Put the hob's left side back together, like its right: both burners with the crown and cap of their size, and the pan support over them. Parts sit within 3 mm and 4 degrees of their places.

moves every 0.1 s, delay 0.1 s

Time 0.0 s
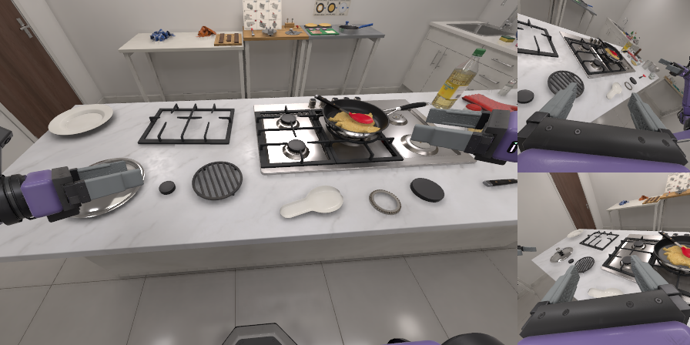C547 R580554334432526568572509569094e632592232 L442569316571532563571461441094e370589213 E496547

hold
R500497500 L500497500
R500491500e500491500 L500491500e500491500
R500482500e500482500 L500482500e500482500
R500473500e500474501 L500473500e500474500
R500467499e501469502 L500467499e499470502
R500469499e501472502 L500469500e499472502
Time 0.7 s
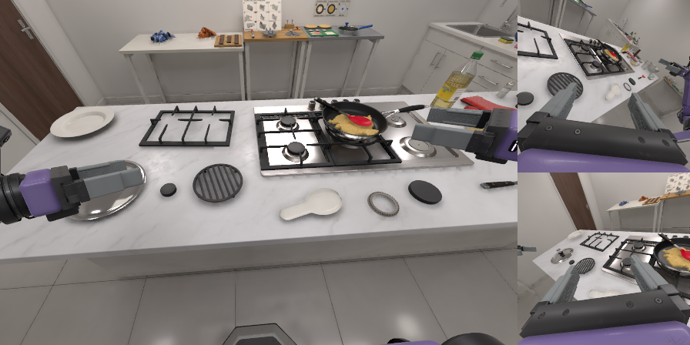C547 R580554334432526568572509569094e632592232 L442568316571532563570461441094e370589214 E496547

R500472500e501473501 L500472500e499474501
R500476501e500476500 L500476500e500477500
R500475501e500475500 L500476500e500476500
R500477500e499476499 L500477500e501476499
R500481499e499478497 L500481500e501477497
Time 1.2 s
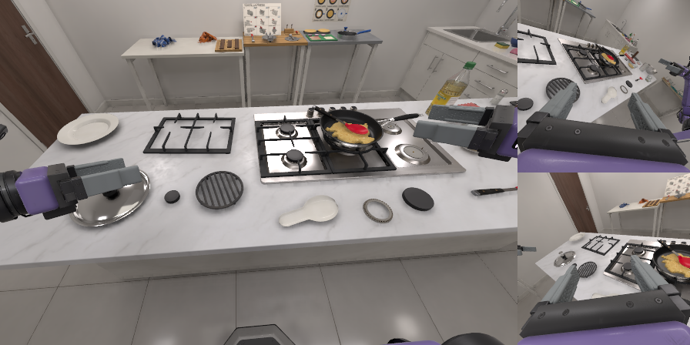C547 R580552334432526568572509569094e632591233 L442567316571532563571461441094e370588214 E496547

Le501486496
R500496500
hold
hold
hold
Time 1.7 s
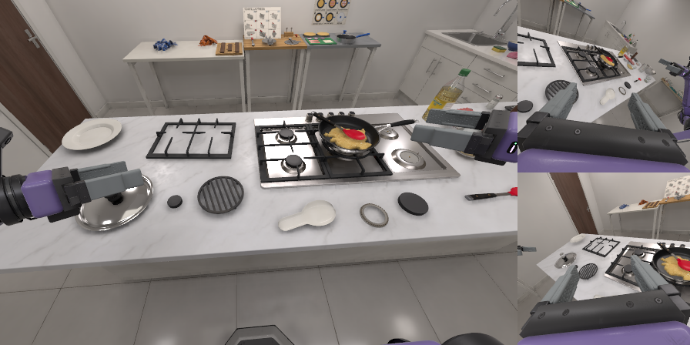C547 R580554334432526568572509569094e632592232 L442569316571531563571461441094e370589214 E496547

R500501500499500500500
R500507502495502500500
R501518506488504501500
R502532511480508501500
R504546514471512501500
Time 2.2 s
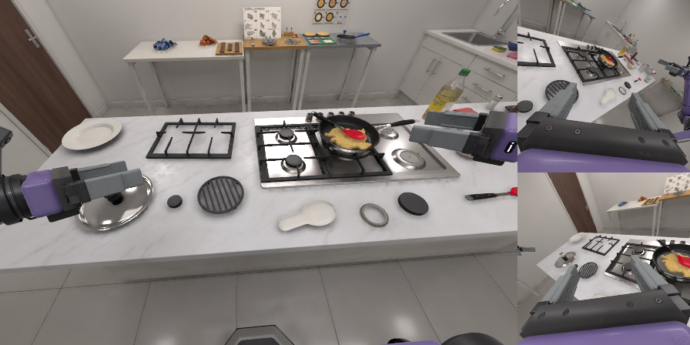C547 R580556334433529568573513567094e632591232 L442568316571532563571461441094e370589214 E496547

R507560515464517501500
R510570514458522501500
R515579512455528500500
R519584508453535499500
R523587503454541496500
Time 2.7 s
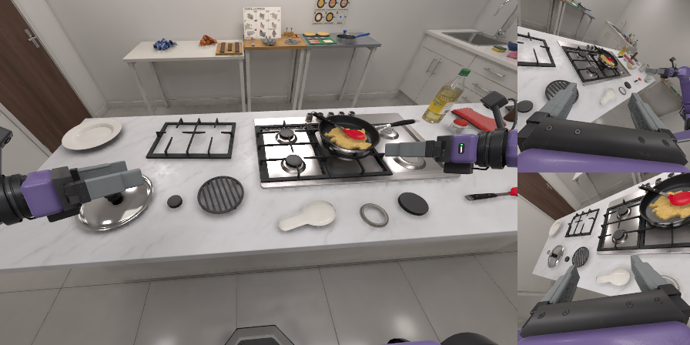C547 R583581340447560560585541533094e634584235 L442568316571532563571461441094e370589214 E496547

R526585498457545494500
R529582494462548491500
R530576490468549488500
R529569487474549486500
R527560486480546484500
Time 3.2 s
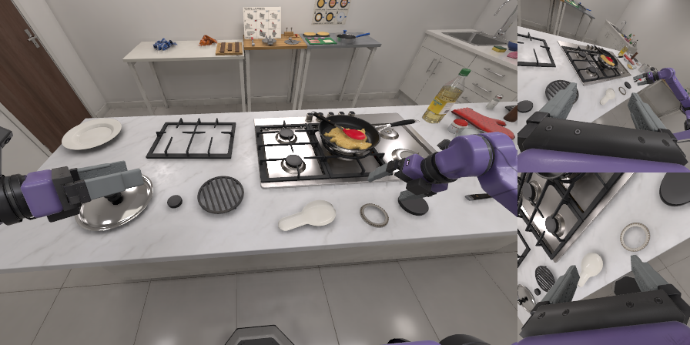C547 R594616340484592535583532454094e634577244 L442568316571532563571461441094e370589213 E496547

R524550486486542484500
R520541487491536485500
R516532488495530487500
R512524490497522489500
R508515494498515493500
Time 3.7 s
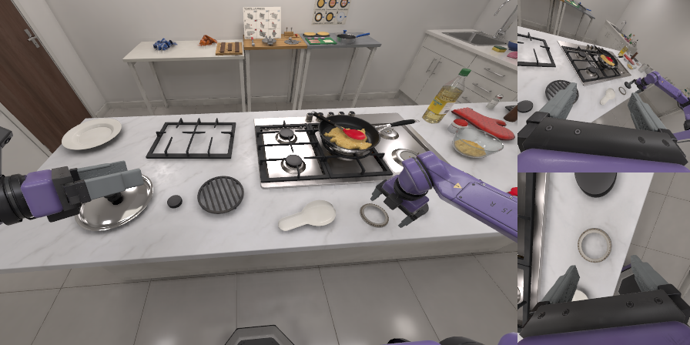C547 R603637334518597513545504411094e633575253 L442569316571532563571461441094e370589213 E496547

R504509496499508496500
R501503499
hold
hold
R502504501499500502460
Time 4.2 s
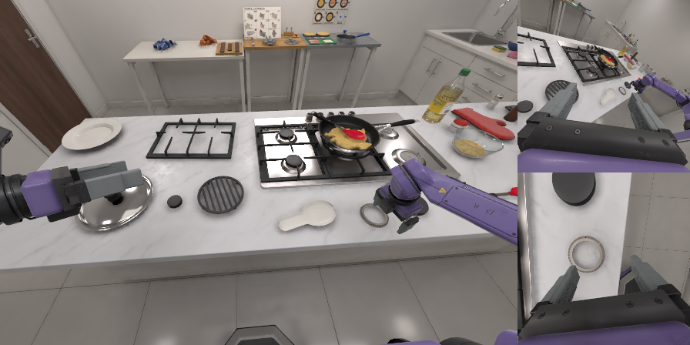C547 R605641332526596509532500405094e633574256 L442568316571532563571461441094e370589213 E496547

R504509502498500505460
R507519504496500510460
R509525504495499515475
R511529505495500517500
R511529505495500516500
